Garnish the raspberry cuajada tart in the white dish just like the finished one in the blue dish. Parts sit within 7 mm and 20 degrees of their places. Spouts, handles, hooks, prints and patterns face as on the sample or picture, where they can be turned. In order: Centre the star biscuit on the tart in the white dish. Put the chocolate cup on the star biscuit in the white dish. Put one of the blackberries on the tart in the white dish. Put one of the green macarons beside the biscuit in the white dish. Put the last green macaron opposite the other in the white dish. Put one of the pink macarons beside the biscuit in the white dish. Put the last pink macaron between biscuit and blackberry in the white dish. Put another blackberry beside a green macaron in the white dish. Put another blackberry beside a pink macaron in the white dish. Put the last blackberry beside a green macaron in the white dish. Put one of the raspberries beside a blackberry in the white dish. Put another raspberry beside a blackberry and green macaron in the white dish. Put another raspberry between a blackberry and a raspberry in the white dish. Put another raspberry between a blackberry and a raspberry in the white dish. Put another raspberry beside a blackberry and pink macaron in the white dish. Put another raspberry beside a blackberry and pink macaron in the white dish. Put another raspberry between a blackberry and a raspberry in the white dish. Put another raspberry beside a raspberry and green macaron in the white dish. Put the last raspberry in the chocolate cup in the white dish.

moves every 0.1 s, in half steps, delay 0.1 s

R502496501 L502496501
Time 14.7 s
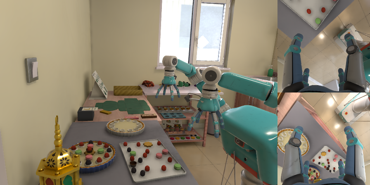C512 R547570539501600500519500402126t500427623i572500623m500572623r428500623e601543579 L570577433500600501481499598126t500573623i573500623m500427623r427500623e634545409

B504500503
L502498501 B514500511
R498500499 B527501524
L500500496 B540502536
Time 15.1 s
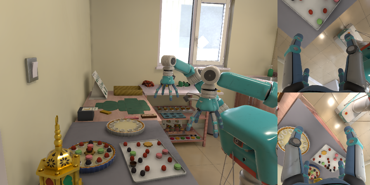C512 R540569534501600500522500402126t500427623i572500623m500572623r428500623e592543576 L567576428500600501478499597126t500573623i573500623m500427623r427500623e631545407

R498500495 B550503542
B557505544
B561506543
B561507537
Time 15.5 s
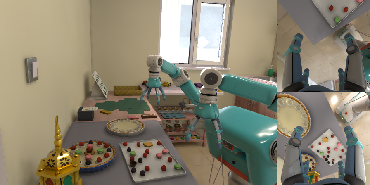C512 R515570504501600500538500408126t500427623i572500623m500572623r428500623e560543554 L559577404500600501462499592126t500573623i573500623m500427623r427500623e627545394

B557508528
B550509518
B541510508
R504494505 L503494504 B528511498
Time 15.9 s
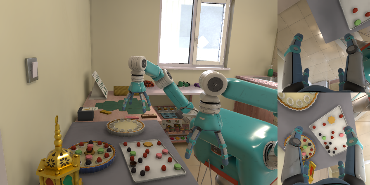C512 R496570477501600500550500413126t500427623i572500623m500572623r428500623e534543533 L553577384500600501450499587126t500573623i573500623m500427623r427500623e622545383

B515512487
hold
hold
R503498499
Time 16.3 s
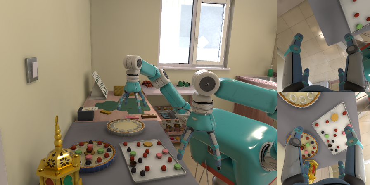C512 R493570480501600500548500412126t500427623i572500623m500572623r428500623e533543534 L548576385500600501452499588126t500573623i573500623m500427623r427500623e616545382

L501500498
hold
hold
hold
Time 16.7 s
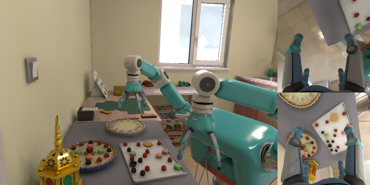C512 R493570480501600500548500412126t500427623i572500623m500572623r428500623e533543534 L548577385500600501452499588126t500573623i573500623m500427623r427500623e616545382

hold
R502496501 L502496501 B500500500
R504490502e492502503 L504490502
R507478504e484502505 L507478504e497496492
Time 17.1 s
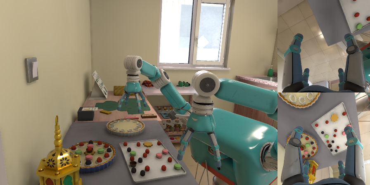C512 R495569481501600500548500412126t500427623i572500623m500572623r428500623e533543535 L549576386500600501452499588126t500573623i573500623m500427623r427500623e617545383

R500474500e482496504 L501474503e495494488
R500470500500500500500e487490500 L500470500e496486494
R505458503499500502500e491482500 L504458502499500502500e498474499
R504452505e493476496 L503452504e497470501
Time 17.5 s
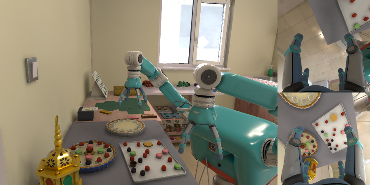C512 R494562480500600500548500412126t500427623i572500623m500572623r428500623e530540535 L548569386499600500452499588126t500573623i573500623m500427623r427500623e616541381

R502448501e497472489 L502448501e494468504
R501444498e505468482 L503444499e492466507
R503450499e508464488 L502450501e496464507
R502454501e508460493 L501454503e496464507
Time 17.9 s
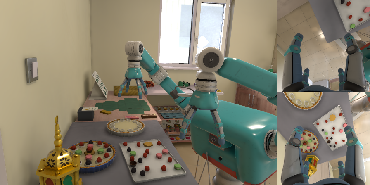C512 R494551480500600500547500412126t500427623i572500623m500572623r428500623e530533532 L548558385499600500452499588126t500573623i573500623m500427623r427500623e614534382

R502452501e511458492 L501452503e496462507
R502452501e514456491 L502452501e499462506
R502454501e513458493 L502454501e499462506
R502454501e511458492 L502456501e499464506
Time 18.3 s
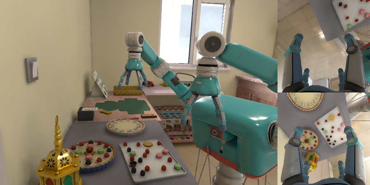C512 R494541480500600500548500412126t500427623i572500623m500572623r428500623e533524530 L548548386499600500452499588126t500573623i573500623m500427623r427500623e614525384

R500454500e512458490 L502454501e498462508
R502456501e511458492 L502456501e499462506
R502454501e512458490 L502454501e496464507
R502456501e510460489 L499456502e497464505
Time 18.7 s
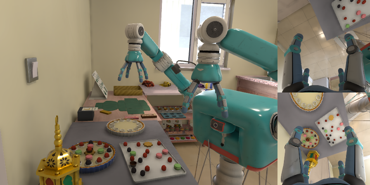C512 R494532480500600500548500412126t500427623i572500623m500572623r428500623e535514528 L548538386499600500452499588126t500573623i573500623m500427623r427500623e613517385

R502456501e511460488 L500456500e496464507
R500456500e511460488 L502456501e498462508
R502458501e509462491 L502458501e500464504
R502456501e512460486 L502456501e497464505
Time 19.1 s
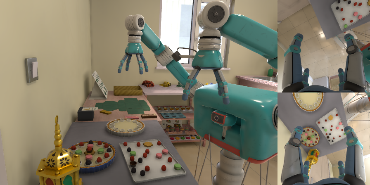C512 R494523480500600500548500412126t500427623i572500623m500572623r428500623e538506525 L548530385499600500452499588126t500573623i573500623m500427623r427500623e613509387

R500458500e512462486 L502458501e497464505
R502458501e507464490 L502460501e498464504
R502458501e508464488 L501456503e497464505
R501460503e508464488 L501458503e497464505
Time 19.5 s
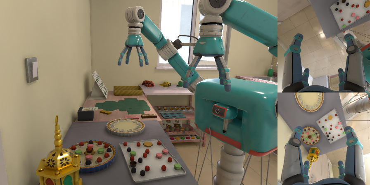C512 R494514480500600500548500412126t500427623i572500623m500572623r428500623e540498522 L548521386499600500452499588126t500573623i573500623m500427623r427500623e612501388

R502462501e506466492 L501462498e498466504
R500460500e507466490 L501460498e498466504
R500456500e509464487 L502456501e495464504
R502454501e508462488 L501454503e497462505
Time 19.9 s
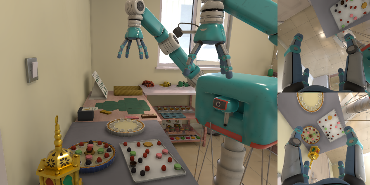C512 R494506480500600500548500412126t500427623i572500623m500572623r428500623e542490520 L548513385499600500452499588126t500573623i573500623m500427623r427500623e612493389

R502456501501500498500e507462490 L502456501500500500500e497462505
R502452501e506460492 L502454501e497460505
R504446502500500500500e506456496 L502454501e497460505
R505446503e506454501 L502456501e498458504
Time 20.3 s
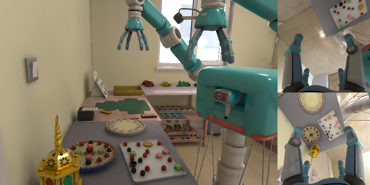C512 R494496480500600499548499412126t500427623i572500623m500572623r428500623e543481518 L548503385499600500452499588126t500573623i573500623m500427623r427500623e611485390

R505450503499500502500e503454504 L502460501e502458501
R505458503e503452513 L502468501500500500500e504462497
R504468502e503458513 L502474501e501472498
R504476502e504476506 L502482501e500482500
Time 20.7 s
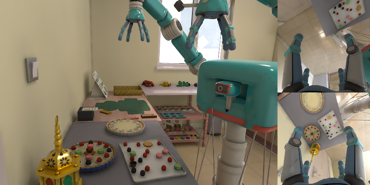C512 R495488481499600499548500412126t500427623i572500623m500572623r428500623e544471520 L548497385500600500452499588126t500573623i573500623m500427623r427500623e611477390

Re502490501 L502488501e499492502
hold
hold
hold
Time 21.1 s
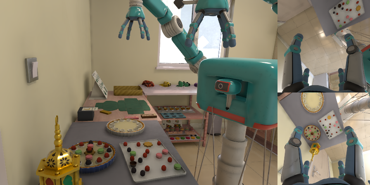C512 R495487481499600499548499412126t500427623i572500623m500572623r428500623e544470520 L547496385500600501452499588126t500573623i573500623m500427623r427500623e611476390

R504504506t500505500i495500500m500495500r505500500
R504516513t500512500i488500500m500488500r512500500
R509534522e496464579
R513552527500498500500t500510499i490500499m500490499r510500499e486476594
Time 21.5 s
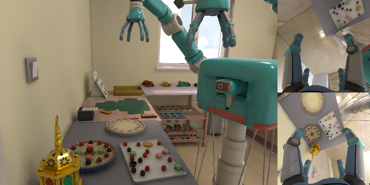C512 R495491483500600499547500412112t500437624i562500624m500562624r438500624e544465530 L548496385499600500452499588126t500573623i573500623m500427623r427500623e611475390

R517570533500496500500t500507499i490500499m500490499r510500499e476492600
R519584537500494500500t500506500i489500500m500489500r511500500e469510596
R520592535500490500500t500505500i488500500m500488500r512500500
R521596533500488500500t500505500i487500500m500487500r513500500
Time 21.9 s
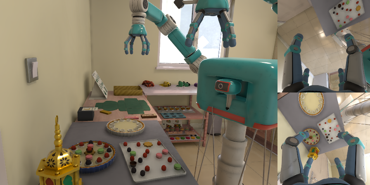C512 R499512491499600499552500415090t500446623i549500623m500549623r451500623e539465550 L547496385500600500452499588126t500573623i573500623m500427623r427500623e611476390

R522600532500488500500t500507500i488500500m500488500r512500500
R521600529500486500500t500508500i489500500m500489500r511500500e484518544
R519600523501486498500t500509500i495500500m500495500r505500500e486518531
R519602521501484498500t500509500i495500500m500495500r505500500e482524522
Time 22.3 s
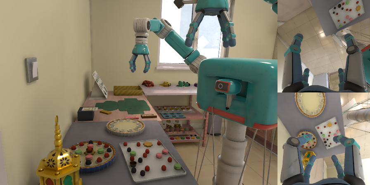C512 R503532496499600499560500420071t500454623i538500623m500538623r462500623e536470560 L548495385499600500452499588126t500573623i573500623m500427623r427500623e611475390

R519602516500484500500t500510500e480528517
R518602514500484500500t500502500i493500499m500493499r507500499e478528507
R519602512500484500500t500502500i499500500m500499500r501500500e476530499
R519602507500482500500t500502500i497500500m500497500r503500500e476532490
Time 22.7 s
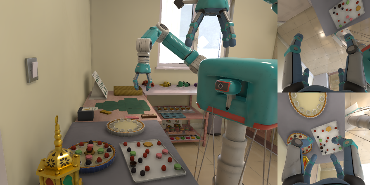C512 R506555499499600500569500428060t500461623i534500623m500534623r466500623e531476562 L548495385499600500452499588126t500573623i573500623m500427623r427500623e611475390

R518602505500484500500t500505499i496500499m500496499r504500499e476534481
R517604502500484500500t500501500i499500500m500499500r501500500
R519602498500486500500t500501500i503500500m500503500r497500500e466554478
R518604496500486500500i504500501m500504501r496500501e465560475
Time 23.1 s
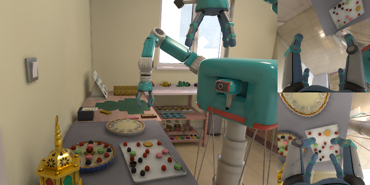C512 R510578499500600500577500436056t500463623i533500623m500533623r467500623e525485558 L548495385499600500452499588126t500573623i573500623m500427623r427500623e611475390

R518602491500488500500e470558462
R517600489500490500500e476554454
R517600489500492500500e480556451
R515596488500494500500
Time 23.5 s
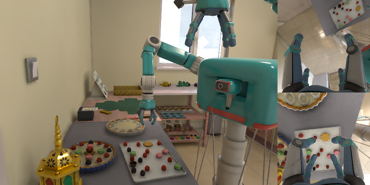C512 R513601497500600501582500443058t500464623i536500623m500536623r464500623e519498549 L548496385499600501452499588126t500573623i573500623m500427623r427500623e611475390

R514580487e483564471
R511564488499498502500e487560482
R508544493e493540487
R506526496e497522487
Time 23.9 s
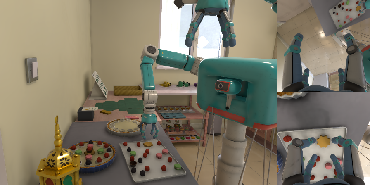C512 R515616494500600500583501444058t500464623i536500623m500536623r464500623e516510543 L547496385499600500452499588126t500573623i573500623m500427623r427500623e611475390

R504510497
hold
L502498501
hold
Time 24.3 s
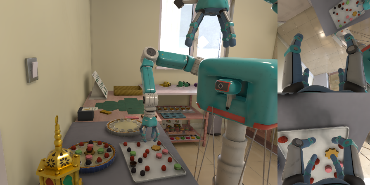C512 R516618494499600500583501444058t500464623i536500623m500536623r464500623e516511542 L548496385499600500452499588126t500573623i573500623m500427623r427500623e611475390

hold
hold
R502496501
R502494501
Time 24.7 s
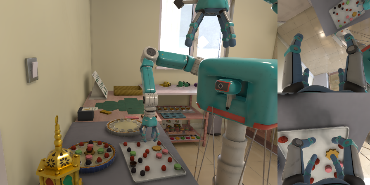C512 R516618494499600500583501444058t500464623i536500623m500536623r464500623e516511542 L547496385499600500452499588126t500573623i573500623m500427623r427500623e611475390

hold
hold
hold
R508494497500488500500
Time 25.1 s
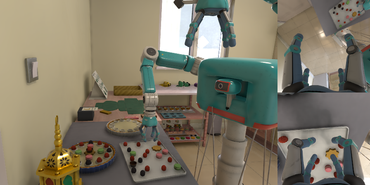C512 R516617494499600500583501444058t500464623i536500623m500536623r464500623e516510542 L547496385499600500452499588126t500573623i573500623m500427623r427500623e611475390

R514494491500476500500
R518494487500468500500
R519496485500466500500
R517498484500466500500
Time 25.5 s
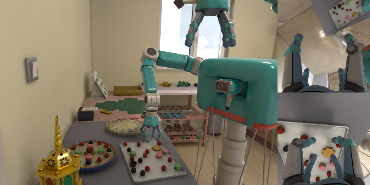C512 R519617491499600500593501463058t500464623i536500623m500536623r464500623e516511541 L547496385499600500452499588126t500573623i573500623m500427623r427500623e611475390

R517500484500464500500e504500479
R519498485500464500500
R519498485500466500500
R517498484500466500500
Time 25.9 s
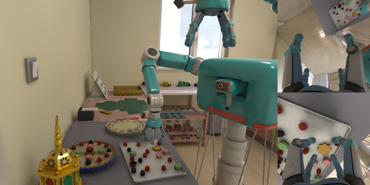C512 R522617488500600500599500489058t500464623i536500623m500536623r464500623e517511537 L547496385499600500452499588126t500573623i573500623m500427623r427500623e611475390

R517498484500464500500
R517498484500468500500
R514498487500474500500
R508498493500484500500
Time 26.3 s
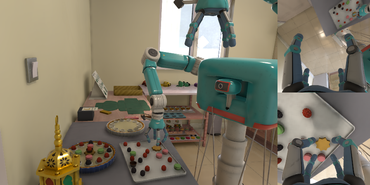C512 R526617484500600500599500513058t500464623i536500623m500536623r464500623e518512534 L547496385499600500452499588126t500573623i573500623m500427623r427500623e611475390

hold
hold
R500516500t500504500i495500500m500495500r505500500
R501536498
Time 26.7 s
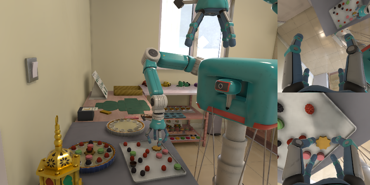C512 R526619484500600500599500515057t500465623i535500623m500535623r465500623e517513533 L548496385499600500452499588126t500573623i573500623m500427623r427500623e611475390

R503536499t500504500i494500500m500494500r506500500e501528485
R502524501t500504501i494500500m500494500r506500500e502516487
R502510501t500504501i495500500m500495500r505500500
Rt500505500i494500500m500494500r506500500
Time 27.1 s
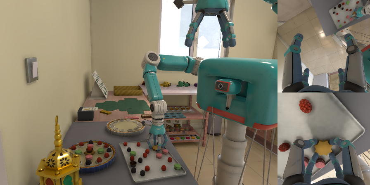C512 R526625484500600501599500515045t500470624i528500623m500528623r472500623e518518531 L547496385499600500452499588126t500573623i573500623m500427623r427500623e611475390

R500498500t500506500i494500500m500494500r506500500
Rt500506500i499500500m500494500r501500500
Rt500502499i497500499m500497499r503500499
Rt500504498i493500497m500493497r507500497
R502496501i492500497
R502492501i493500498
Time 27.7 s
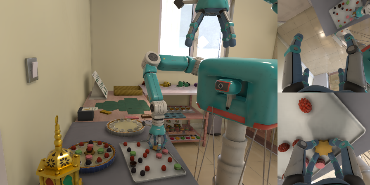C512 R526625483500600500599500515038t500474623i526500623m500525624r474500623e518518531 L547496385499600500452499588126t500573623i573500623m500427623r427500623e611475390

R502484501i494500498m500494498r506500498
R499474502
R494460512499506502500
R484450528500512500500
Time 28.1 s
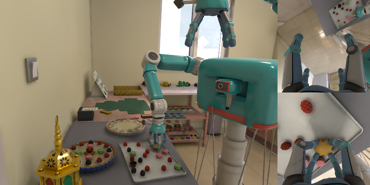C512 R525621484500600500599500515038t500474623i526500623m500525623r474500623e517514533 L547496385499600500452499588126t500573623i573500623m500427623r427500623e611475390

R467452551500518500500
R454462568500522500500e494466573
R445474582500524500500e496472581
R442484587500526500500e499484580
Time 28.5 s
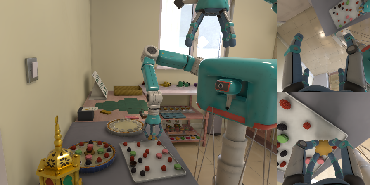C512 R517612496499600500600501500038t500474623i526500623m500525623r474500623e516507548 L547496385499600500452499588126t500573623i573500623m500427623r427500623e611475390

R441490589500528500500e501500590
R440494591500526500500e504512597
R440498591500526500500
R439498588502526501500
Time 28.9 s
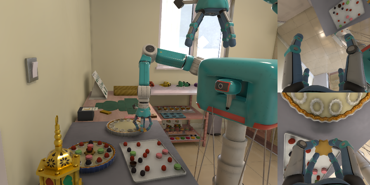C512 R505611515500600500598500480038t500474623i526500623m500525623r474500623e518508568 L547496385499600500452499588126t500573623i573500623m500427623r427500623e611475390

R439498588502528501500
R441498589500526500500e515506555
R441498589500526500500e516504548
R444500583499526502500e513510540
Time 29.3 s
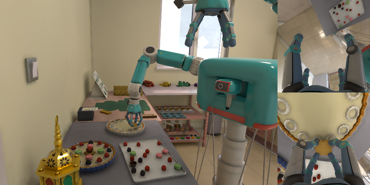C512 R492611535500600500592500461038t500474623i526500623m500525623r474500623e521509580 L547496385499600500452499588126t500573623i573500623m500427623r427500623e611475390

R454508568502522501500e509512527
R464514553502516501500e503514513
R478518534500510500500
R491518518500506500500
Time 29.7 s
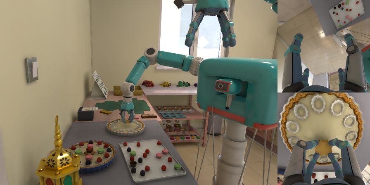C512 R483614549500600501585500448038t500474623i526500623m500525623r474500623e522512584 L547496385499600500452499588126t500573623i573500623m500427623r427500623e611475390

hold
R500500500
R500496500499500502500
hold
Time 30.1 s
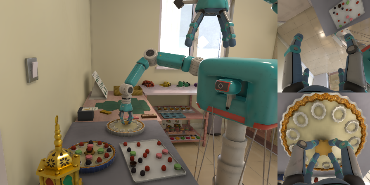C512 R482616550500600501584500446038t500474623i526500623m500525623r474500623e522513584 L547496385499600500452499588126t500573623i573500623m500427623r427500623e611475390

R502498501
R503506499
R504514497
R503514499
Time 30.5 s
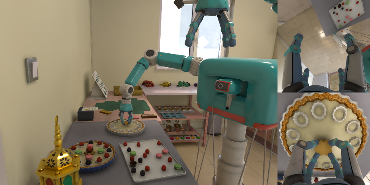C512 R482617550499600500584501446038t500474623i526500623m500525623r474500623e521514584 L548496385499600500452499588126t500573623i573500623m500427623r427500623e611475390

R502508501
R502502501
hold
hold
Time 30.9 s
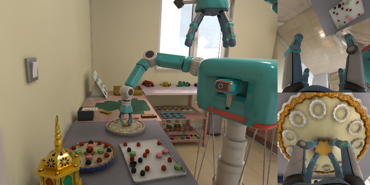C512 R482619550499600500584501446038t500474623i526500623m500525623r474500623e521515583 L547496385499600500452499588126t500573623i573500623m500427623r427500623e611475390

Rt500503499i496501499m500495499r504501499
R502496501t500501500i498500500m500498500r501500500
Rt500499500i501500500m500501500r499500500
R500494500t500498500i502500500m500502500r498500500
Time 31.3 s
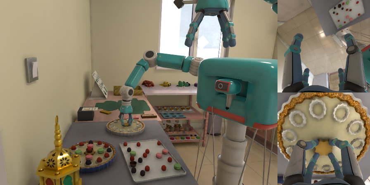C512 R482619550499600500584501446039t500473623i526500624m500526624r474500623e521515583 L547496385499600500452499588126t500573623i573500623m500427623r427500623e611475390

R500492500t500496500i503500500m500503500r497500500
R502488501t500495500i504500500m500504500r496500500
R502482501t500497500i504500500m500505500r496500500
R502474496
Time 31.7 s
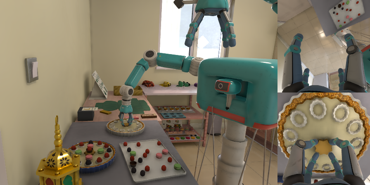C512 R482618550499600500584501446047t500469623i530500624m500529624r470500624e522514584 L547496385499600500452499588126t500573623i573500623m500427623r427500623e611475390

R506464480
R509460460
R512468432e490480463
R514480411499498502500e482488443
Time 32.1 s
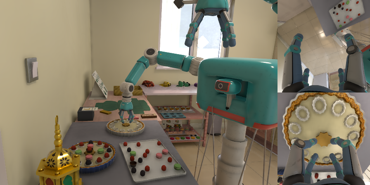C512 R483611543499600500584501446050t500468623i532500624m500532624r468500624e521510581 L548496385499600500452499588126t500573623i573500623m500427623r427500623e611475390

R516488398e480494434
R518492395499498502500e480504429
R518496395497498501500e484504426
R518498395497496501500
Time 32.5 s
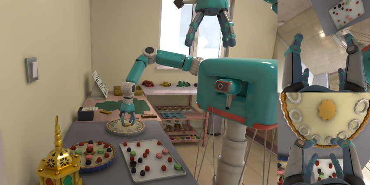C512 R486609521498600500585501448051t500468623i532500624m500532624r468500624e517510566 L547496385499600500452499588126t500573623i573500623m500427623r427500623e611475390

R518496395
R520498396496496503500
R518496395496496503500e499512419
R518496395496496503500e503516416
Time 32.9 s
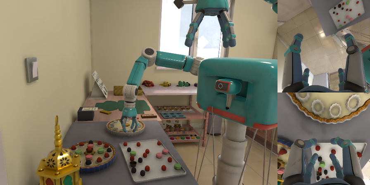C512 R489609498497600498587501450051t500468623i532500624m500532624r468500624e515512549 L547496385499600500452499588126t500573623i573500623m500427623r427500623e611475390

R517496392e509518417
R517498396497498501500e512526416
R518496395496496503500e517526414
R519498397e523528415
